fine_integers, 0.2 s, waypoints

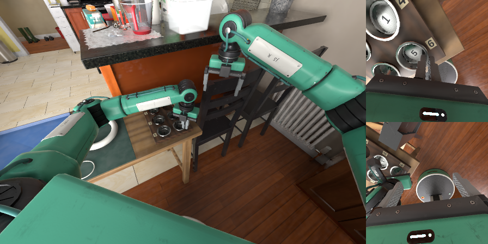R 613 17 251, 0 0 -100, 0 -100 0, 110. L 570 146 39, -1 2 -100, -5 -100 -2, 6. Camera 132 24 560, 65 20 -74, 29 -96 0
61259,1708,25091,31397,13,-32,11000,56969,14603,3853,-31162,779,100,635

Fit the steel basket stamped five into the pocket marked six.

61255,1740,25103,31405,12,-15,11000,56945,14644,3846,-31120,631,-27,3761
